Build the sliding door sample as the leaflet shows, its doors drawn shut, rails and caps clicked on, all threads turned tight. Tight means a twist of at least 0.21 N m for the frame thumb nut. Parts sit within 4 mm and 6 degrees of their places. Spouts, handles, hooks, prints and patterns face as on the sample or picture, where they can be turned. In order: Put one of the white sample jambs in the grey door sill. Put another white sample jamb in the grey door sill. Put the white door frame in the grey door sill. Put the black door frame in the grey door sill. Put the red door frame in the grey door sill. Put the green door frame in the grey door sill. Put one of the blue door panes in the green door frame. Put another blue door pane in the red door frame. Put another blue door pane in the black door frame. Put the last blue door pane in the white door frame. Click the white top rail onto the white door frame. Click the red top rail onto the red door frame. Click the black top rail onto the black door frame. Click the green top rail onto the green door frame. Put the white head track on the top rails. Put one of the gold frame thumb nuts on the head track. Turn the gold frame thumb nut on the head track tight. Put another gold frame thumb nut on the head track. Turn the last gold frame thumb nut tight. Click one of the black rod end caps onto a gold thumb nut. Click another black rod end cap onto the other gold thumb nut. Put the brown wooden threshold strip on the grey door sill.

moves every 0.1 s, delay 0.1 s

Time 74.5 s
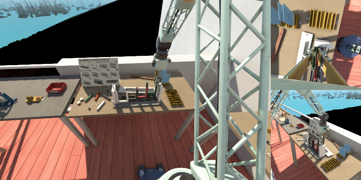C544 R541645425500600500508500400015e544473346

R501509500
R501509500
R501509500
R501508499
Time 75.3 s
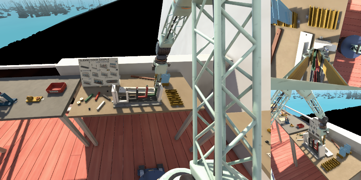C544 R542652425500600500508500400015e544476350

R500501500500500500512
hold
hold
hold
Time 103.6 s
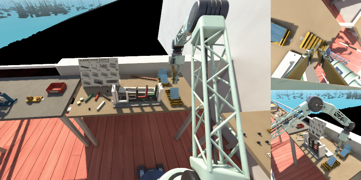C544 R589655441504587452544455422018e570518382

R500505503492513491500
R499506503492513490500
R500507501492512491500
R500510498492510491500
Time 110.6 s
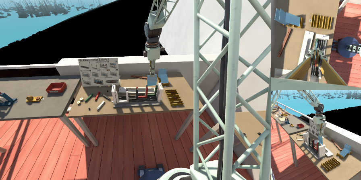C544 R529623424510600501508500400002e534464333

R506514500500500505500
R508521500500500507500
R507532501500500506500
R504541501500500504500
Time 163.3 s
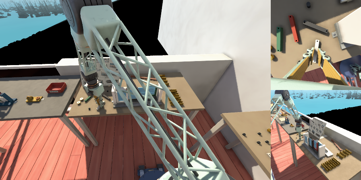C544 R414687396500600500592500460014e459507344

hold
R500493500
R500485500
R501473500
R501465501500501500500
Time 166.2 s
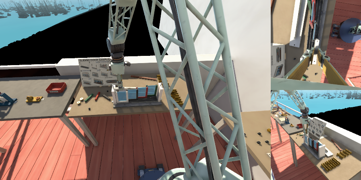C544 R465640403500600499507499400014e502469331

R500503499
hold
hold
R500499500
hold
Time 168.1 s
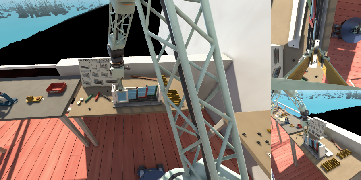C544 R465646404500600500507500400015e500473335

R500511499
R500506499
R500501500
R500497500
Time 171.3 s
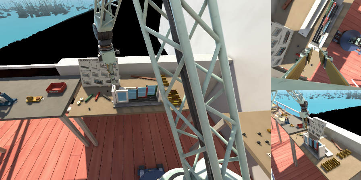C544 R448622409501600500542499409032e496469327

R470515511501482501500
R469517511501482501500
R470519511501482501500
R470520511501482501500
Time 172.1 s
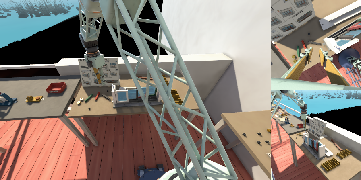C544 R421638419501600499584499446032e477488339

R470532510501482502500
R471535510501483502500
R472541510501484501500
R475544509501485501500
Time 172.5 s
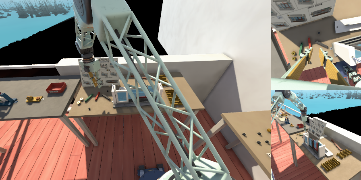C544 R407651423501600499596498470032e467502346

R481545507502489502500
R487544504502493502500
R493536502501496502500
R498527501
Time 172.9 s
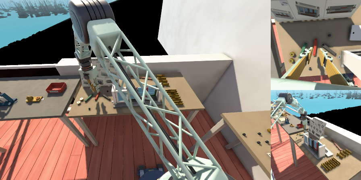C544 R398671426502600499599498488032e458518352

R501516501
R500508500
hold
hold
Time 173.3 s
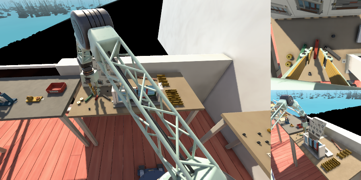C544 R398679426501600499599499489032e456523354

R500500501
hold
hold
hold
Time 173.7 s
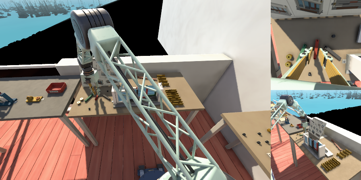C544 R398679426500600500599500489032e457523354

R500504500
R501509501500499500500
R501513501
R500514501
R500512500
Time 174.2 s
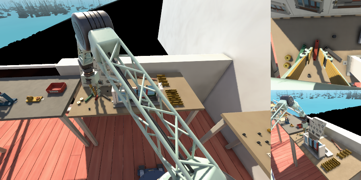C544 R398683427500600499600500490032e456525355

R500509500
hold
hold
R500500500
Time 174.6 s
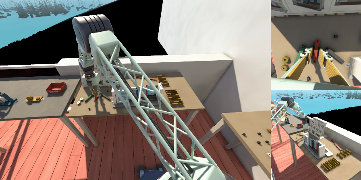C544 R398687427500600499600500490032e455527356

R500500500501500500468
hold
R500500500500500500500
R500500500
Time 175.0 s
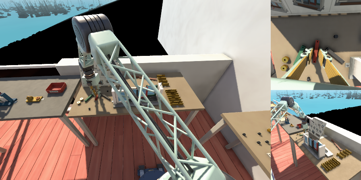C544 R398687427500600500599500490022e455527356

hold
hold
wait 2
R500494500
R501485500
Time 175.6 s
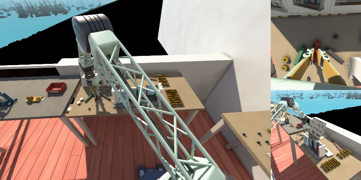C544 R398686427500600500599500490014e455527356

R502472500500501500500
R503463500
R507456499499503499500
R511452499499504499500
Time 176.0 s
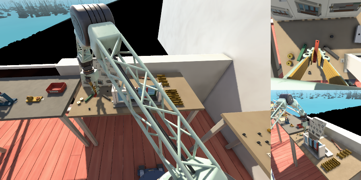C544 R399673427500600501599500489014e458519353

R517451499499506500500
R522452498499508500500
R528456497499510499500
R532460497498511498500
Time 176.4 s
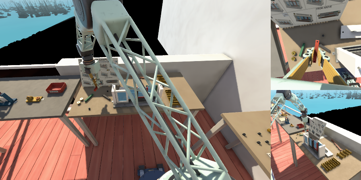C544 R407652426499600501598502478014e466504347

R538464497498513499500
R541469496499515499500
R545473496499516499500
R547477496499517498500
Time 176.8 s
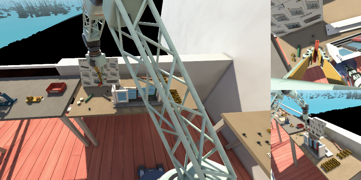C544 R424637424499600501591502458014e479489342

R549482496498517498500
R550486495498518499500
R551489496499518499500
R551491496499518498500
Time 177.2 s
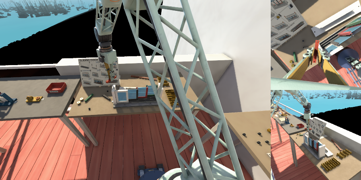C544 R446629422499600500576501435014e493478337

R551493496499518498500
R551495495499518498500
R551495495499518498500
R551497496499518498500
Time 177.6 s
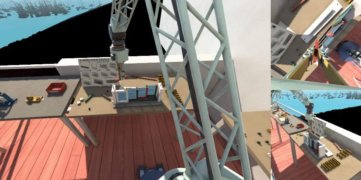C544 R469626421499600500555501417014e506471334

R551500496499518498500
R551502496500518499500
R550506496500518499500
R550510495499517498500
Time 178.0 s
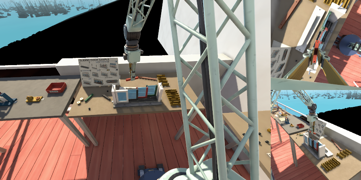C544 R491626419499600500530501405014e518466332

R543520496499515498500
R535526497500512498500
R521527498500508498500
R509523499
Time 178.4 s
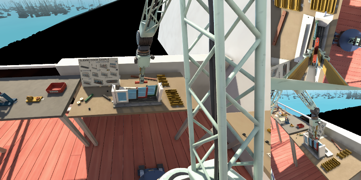C544 R509635417499600500509500400014e527466335

R502516500
R500509500
R499504500
hold
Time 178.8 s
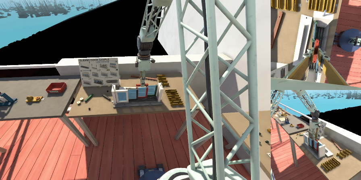C544 R510641417500600500508500400014e526469339

hold
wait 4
R501503500500501500500
R501507500
R500508500
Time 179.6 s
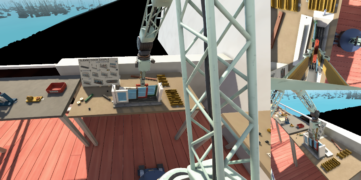C544 R510641417500600500508500400014e526470340

R500507500
R500508500
R500509501
R500509500
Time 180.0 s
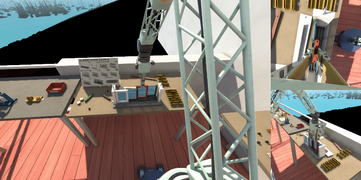C544 R510645417500600500507500400014e526472342

R500510500
R500512500
R500515500
R500516499
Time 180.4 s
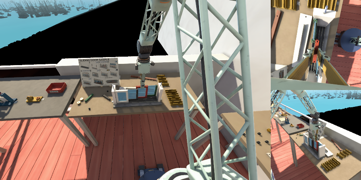C544 R510646418500600500507500400014e525472343

R500515499
R500511499
R500506500
R500501500
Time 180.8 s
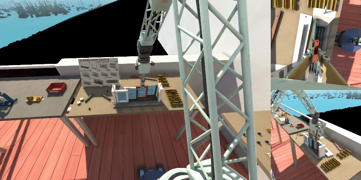C544 R510646418500600500507500400014e526472343

R500497499
R500496499
hold
hold
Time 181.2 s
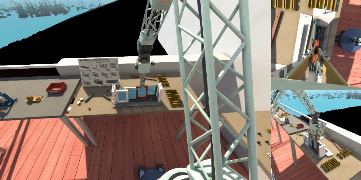C544 R510645417500600500507500400014e526472342

R500499500
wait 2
R502500500
R503501500
R503502500
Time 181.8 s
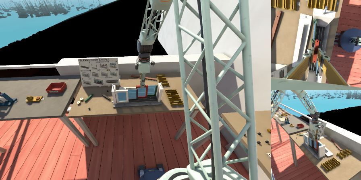C544 R510645417500600500507500400014e526471342

R501502500500500500513
hold
hold
hold
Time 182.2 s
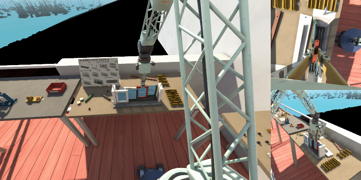C544 R511646417500600500507500400015e526472342

hold
hold
hold
hold
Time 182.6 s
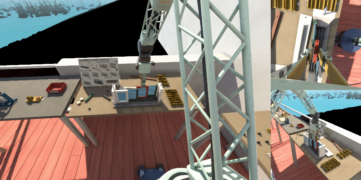C544 R511646417500600500507500400028e526472342

hold
R500494500
R500486500500501500504
R498474500
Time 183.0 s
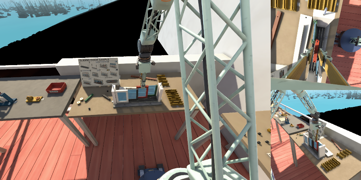C544 R511644417500600500507500400028e526471341

R494466501500501500500
R483461501500504500500
R471462502499507500500
R460471502499508500500
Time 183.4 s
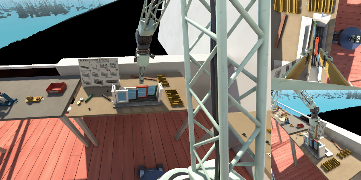C544 R505629418500600501502501400032e526465333

R454481503499510500500
R450489503500511500500
R448494504500511500500
R448499503500511501500
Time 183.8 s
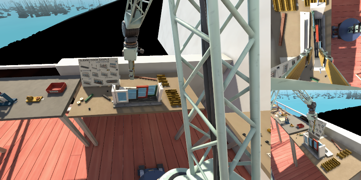C544 R485621419501600500487500401032e517465330

R448503503500512502500
R448506503500512502500
R448509504500511501500
R450514503500511501500
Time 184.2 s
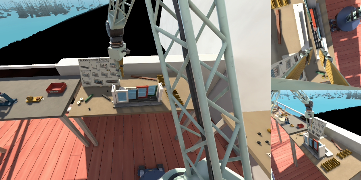C544 R462622420502600499469500405032e505470332

R451517503501511502500
R454522503501510502500
R456527503501509502500
R460534503501509502500
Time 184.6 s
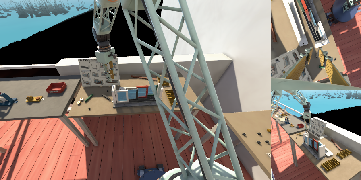C544 R441630421502600499454500411032e492479337

R465538502501508502500
R472543502501506502500
R477546502501505502500
R483549501501504502500
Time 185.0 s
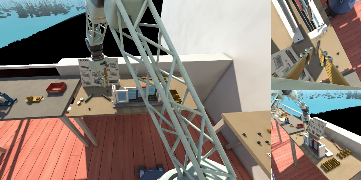C544 R427647422502600499444500417032e479491343

R487551501501503502500
R492549501
R495545500
R498536500
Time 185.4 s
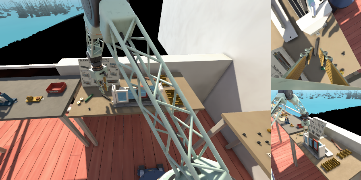C544 R421669422501600499441500419032e471504350

R500526500501501501500
R501515500
R501509500
hold
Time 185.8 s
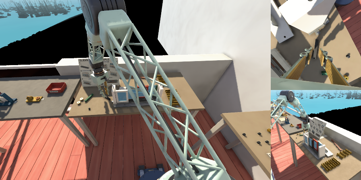C544 R421679422500600499440500420032e469510354

hold
hold
hold
hold
R500505500
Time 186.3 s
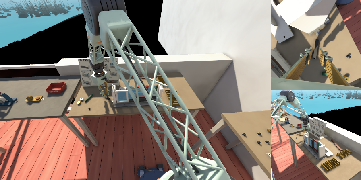C544 R421679422500600500440500420032e469511354

R501509500500499500500
R501513500
R500513500
R499512500
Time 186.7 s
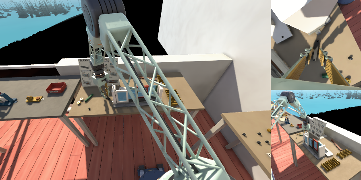C544 R421683422500600500441500419032e468513356

R500509500
R501505500
hold
hold
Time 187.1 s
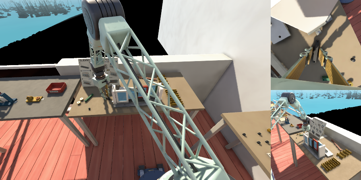C544 R421687422500600500441500419032e467515357

R500499500500500500468
hold
hold
hold
hold
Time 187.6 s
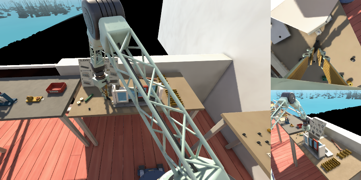C544 R421686422500600500441500419015e467515357

hold
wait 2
R500493500
R500484500
R500471500
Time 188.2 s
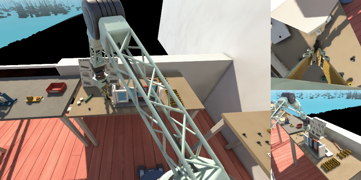C544 R421686422500600500441500419014e468514356

R501462500
R502452499
R504448499499499499500
R506446499499498499500
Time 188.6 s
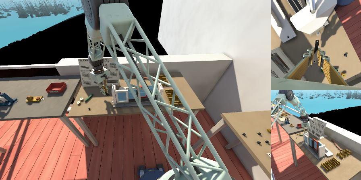C544 R422669422499600501441500419014e471504351

R508447499499497499500
R511448498499496499500
R515448497499495500500
R520450496499494500500
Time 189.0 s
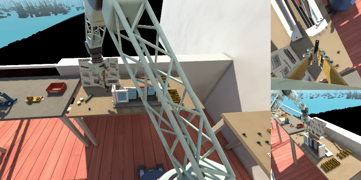C544 R425646422500600501445501417014e479490343

R526454495499492499500
R534462494499489499500
R542469492499487499500
R549482491499486499500
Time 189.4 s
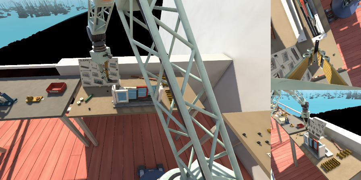C544 R437625419499600501456501410014e490477334

R552495491498484498500
R553505491498484498500
R553510490499484498500
R552515490500484498500
